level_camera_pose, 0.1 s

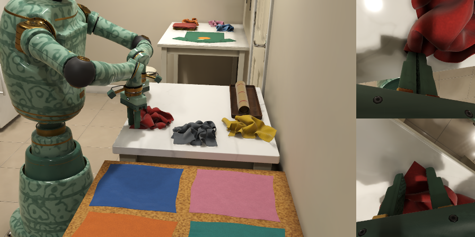R -157 614 1422, 1 100 0, -64 0 77, 30. L -154 611 1561, 0 99 -14, -40 -13 -91, 2. Base. Camera 1461, 1 38 92, 100 -2 0
R461654606501600500436500577030 L462653640500599486460487409002 B500500500

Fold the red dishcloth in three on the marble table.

L462653640500599486460487409004
